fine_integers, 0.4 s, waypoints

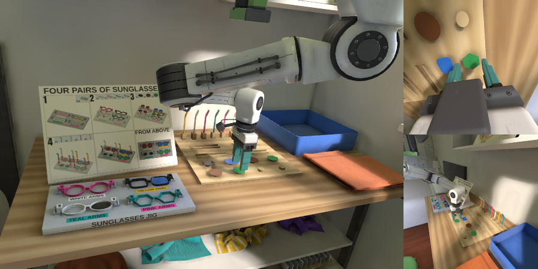R 672 54 51, 0 0 -100, -99 -12 0, 50. Base. Camera -172 419 508, 90 -23 -37, -21 -97 9
67156,5377,5127,-23447,20877,52,5044,0,0,0

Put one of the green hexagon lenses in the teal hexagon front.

67035,5348,3152,-23495,20939,-18,5044,5,-1,-1
